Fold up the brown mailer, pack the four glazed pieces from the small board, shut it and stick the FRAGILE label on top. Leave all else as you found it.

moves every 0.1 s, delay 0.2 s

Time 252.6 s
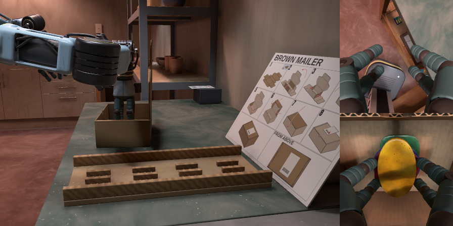C514 R464564485500600500495500600056t519464630i519537631m481536631r481466631e461511408 L380538567527595515592479467039t518528631i519473631m481472631r481528631e289494567

Rr500499500
hold
R499496499
R499479499
R499460498500498500500
R499447492501490500500
R499444483502480499500
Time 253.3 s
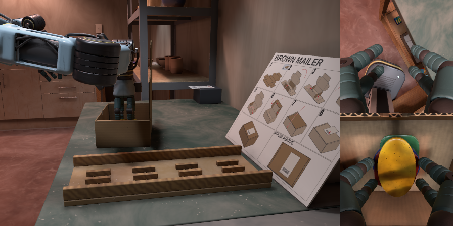C514 R464563485500600500495500600063t519460631i519539631m481539631r481461631e461511408 L380538567527595515592479467039t518528631i519473631m481472631r481528631e289494567

R499452474503468499500
R499462467503459499500
R499471463503454499500
R500475462504451498500
R500476461504451498500
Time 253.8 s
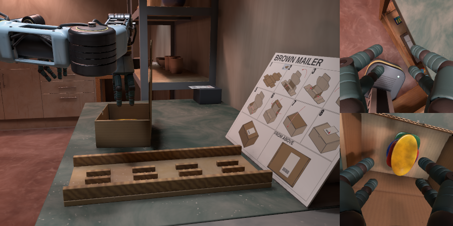C514 R464544479501600503468497595062t519460631i519539631m481539631r481461631e460505402 L380538567527595515592479467039t518528631i519473631m481472631r481528631e289494567

R500476461504450498500
R499476461503451498500
R499477461504451498500
R499477462504451498500
R499477462504450498500
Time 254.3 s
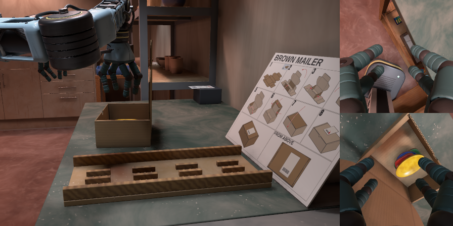C514 R464535464499600509417494555062t519460631i519539631m481539631r481461631e454500386 L380538567527595515592479467039t518528631i519473631m481472631r481528631e289494567

R499476462504450498500
R500476462504450498500
R500476462503451498500e481495479
R499476462503451498500e482498482
R499477462504451498500
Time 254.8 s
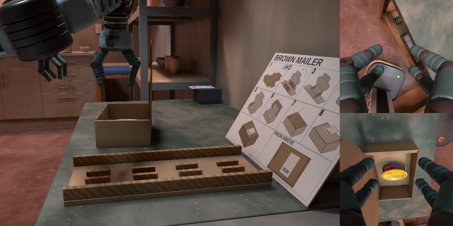C514 R464526449494599513400496491062t519460631i519539631m481539631r481461631e445495373 L380538567527595515592479467039t518528631i519473631m481472631r481528631e289494567

R499478464504453499500
R499484474503465499500
R499490485
hold
hold
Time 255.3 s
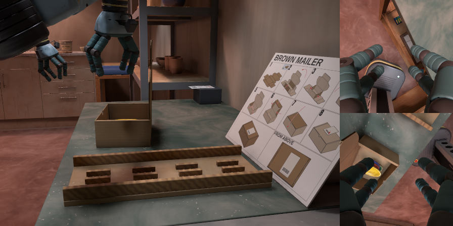C514 R464517435488598513424500435062t519460631i519539631m481539631r481461631e438494366 L380538567527595515592479467039t518528631i519473631m481472631r481528631e289494567

hold
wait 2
L501499498499501499500
R499500500500499500500 L506499493496502497500
L513497486491505493500
L522494477485508489500
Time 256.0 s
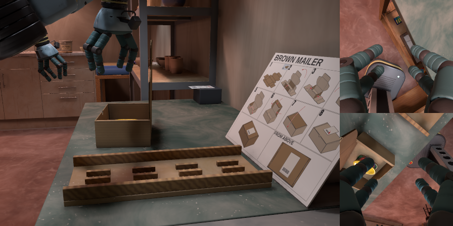C514 R464516434488598513429500429062t519460631i519539631m481539631r481461631e438494366 L380538567527595515592479467039t518528631i519473631m481472631r481528631e289494567

L530488470479510483500
L539479464474511477500
L547465460469510470500
L554449462466508463500e506508501
L557431470463504457500e505509501
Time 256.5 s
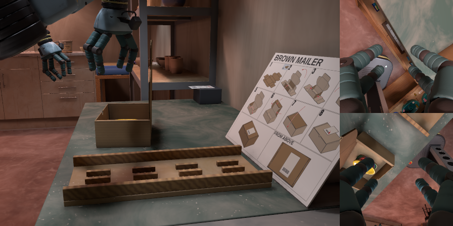C514 R464516434488598512430500428062t519460631i519539631m481539631r481461631e438494366 L389535558542590493584458465039t518528631i519473631m481472631r481528631e290496567

R499499499 L557414484461498452500e506509502
L553402503459491450500e508510502
L547397524459484451500e508511502
L539403543459477455500e509511502
L532418555460472463500e512507503
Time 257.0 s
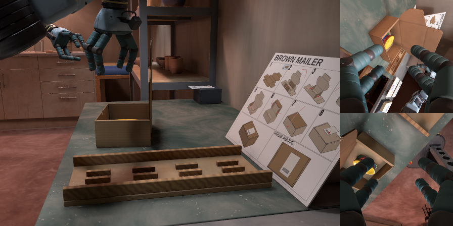C514 R464516434488598512430500428062t519460631i519539631m481539631r481461631e438494366 L412508546579543457545411494039t518528631i519473631m481472631r481528631e293499568

L528438561462470474500e516504503
Re501501502 L526463560464469485500e517502503
L526487554466471496500e519501503
L525511546468473507500e520498502
L522532541470475517500e519499502
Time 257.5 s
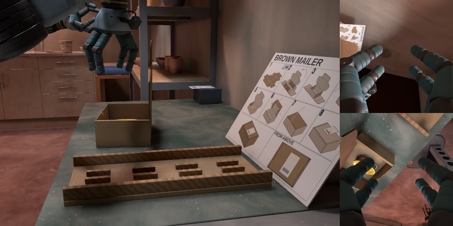C514 R464516434488598512430500428062t519460631i519539631m481539631r481461631e438495366 L426476565597483481494412547040t518528631i519472631m481472631r481528631e298500569

L516548536473478526500e517498502
L506562532475482533500e513501501
L494570527476487537500e510502501
L482571520476494539500e505507500
L470567513477502539500e502509500
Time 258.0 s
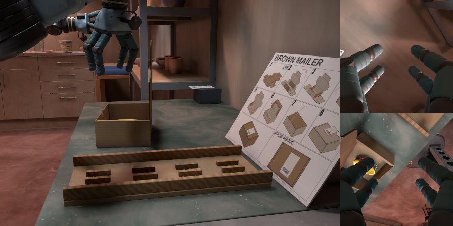C514 R464516434488598512430500428062t519460631i519539631m481539631r481461631e438494366 L434487583598502518488434574040t518528631i519472631m481472631r481528631e305500570

L462557502477510535500e496512499
L457546492477517530500e496513499
L455532484478522523500e493515498
L456519480480526515500
L459508478482527508500
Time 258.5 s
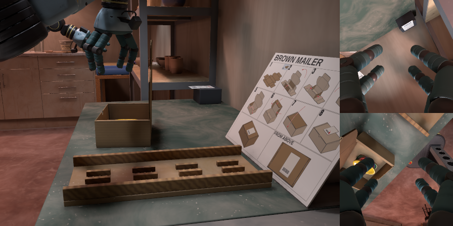C514 R464516434487598512430500428062t519460631i519539631m481539631r481461631e438494366 L424513588585553508516461591040t518528631i519472631m481472631r481528631e304504570

L464499479484526503500
L469494481487522500500
L475492485489518498500
L482493490493513498500
L489495494495508498500
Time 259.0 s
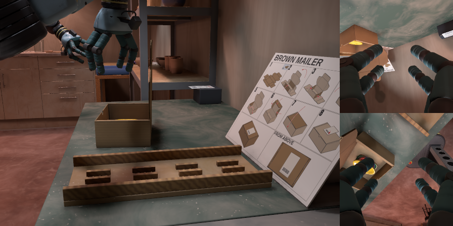C514 R464516434488598512430500428062t519460631i519539631m481539631r481461631e438494366 L409518579573561468549486586040t518528631i519472631m481472631r481528631e301508569

hold
hold
hold
hold
hold
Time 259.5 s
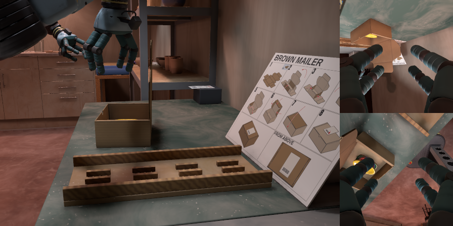C514 R464516434488598512430500428062t519460631i519539631m481539631r481461631e438494366 L404516577570557456559490580040t518528631i519472631m481472631r481528631e300509569

B501503494
B503508483
B505515470
B507520459
B509525449
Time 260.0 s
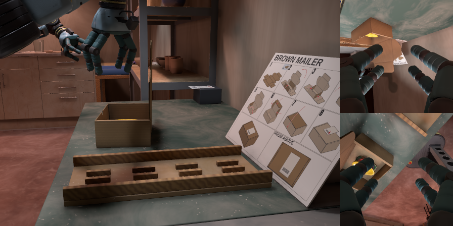C514 R463516432488598513428500431062t519460631i519539631m481539631r481461631e435494365 L407516576568557454561490578040t518528631i519472631m481472631r481528631e302509571

B511529440
B513533432
B514536426
B515537422
B515538420
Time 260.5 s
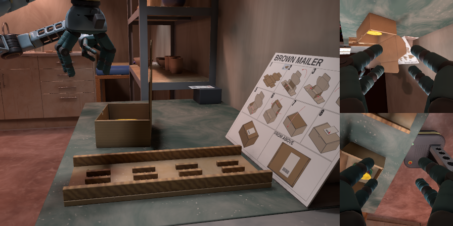C514 R450516421491598515415500447062t519460631i519539631m481539631r481461631e412494362 L427516574557556440577490564040t518528631i519472631m481472631r481528631e321509589

B515538420
B515537422
B514535427
B513533433
B511529440
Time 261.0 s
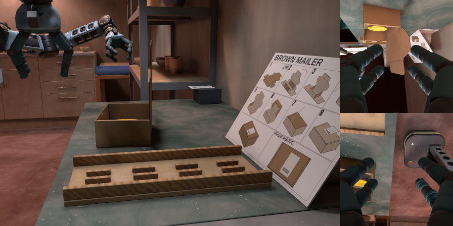C514 R431516411496598517403500474062t519460631i519539631m481539631r481461631e377494365 L452516564537556426592490539040t518528631i519472631m481472631r481528631e355509609

B509525448
B507520459
B505514471
B503508483
hold
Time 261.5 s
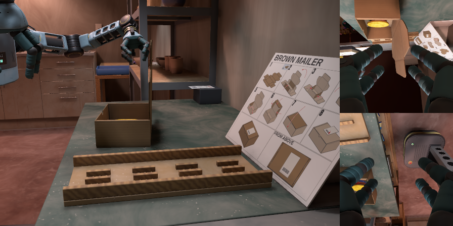C514 R416516407499598518400500493062t519460631i519539631m481539631r481461631e353494373 L467516554522556420597490521040t518528631i519472631m481472631r481528631e383509616

hold
hold
hold
hold
R519498514t500503500i500496500m500496500r500504500 L508512484500501501500t500497500i500503500m500503500r500497500
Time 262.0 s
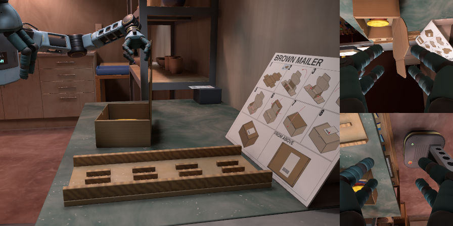C514 R415516407499598518400500495062t519460631i519539631m481539631r481461631e350494375 L468516552521556420598490519040t518528631i519472631m481472631r481528631e387509617

R538496526t500512500i500488500m500488500r500512500 L517523467500502501500i500506499m500506499r500494499
R556495536i500488500m500488500r500512500 L529531456500503501500t500487497i500521494m500520494r500480494
R563495541500501501500t500512500i500489500m500488500r500511500 L535531457500502501500t500496500i500506499m500506499r500495499
R564494543t500505499i500493499m500493499r500507499 L528522469t500488497i500516495m500516495r500484495
R563493545t500504500i500496500m500496500r500504500e577502530 Lt500505502i500491503m500491503r500509503
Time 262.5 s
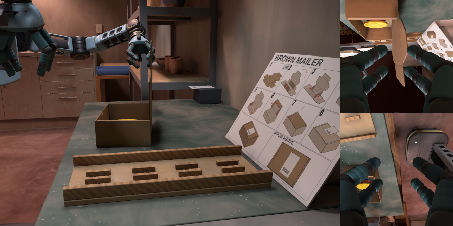C514 R427515414499598517400500495042t519471631i519529631m481529631r481471631e362495375 L474522543518557420598492516020t518520629i519484629m481483628r481517628e392511612

R563493545t500506498i500491498m500491498r500509498e570492535 Lr500509503
R563493545500501499500t499500500i500500501m500499500r500500501e563483539 Li500488503
R564493544t500499500i500501500r500499500e557478543
R565493543499501499500t500498501i500503501r500497501e553475549
R565495540e551477555
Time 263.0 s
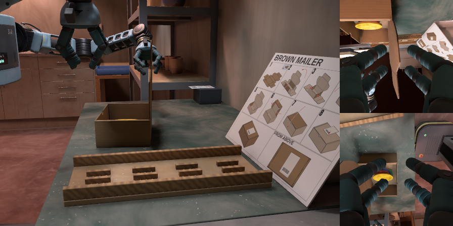C514 R452513431497598518400498496029t518477630i519522631m481521630r481478631e392495386 L480527537518557420598492516030t518524631i519478631m481477631r481522631e399513605

R565498537e546481560
R564504529e542485564
R561510521
R544509512
hold
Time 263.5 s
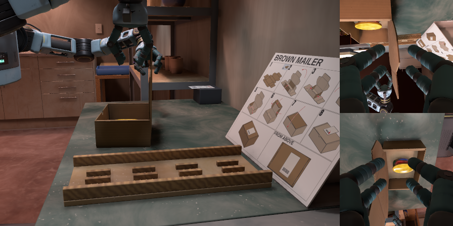C514 R477512445496598518400497496032t519476631i519524631m481523631r481476631e411487407 L480527537518557420598492516032t518524631i519476631m481476631r481524631e399513605

R509502501
hold
R500500499500501499500
hold
R499500500
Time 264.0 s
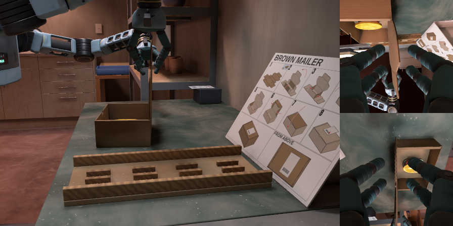C514 R486514447498598517400498496032t519476631i519524631m481523631r481476631e417485419 L480527537518557420598492516032t518524631i519476631m481476631r481524631e399513605

R498501500t500505500i500495500m500496500r500505500 L499500499t500495500i500505500m500505500r500496500
R497507501t500504499i500493499m500494499r500506499 L501505492500502500500
R497515502t500504500i500496500m500496500r500504500 L503511484500503500500t500497499i500504499m500504499r500496499
R497521503t500505499i500492498m500493499r500507498 L505515478t500489496i500516495m500516495r500483495
R498523503t500511496i500484494m500485495r500516494 L505516476t500499500i500501500m500501500r500499500e510504485
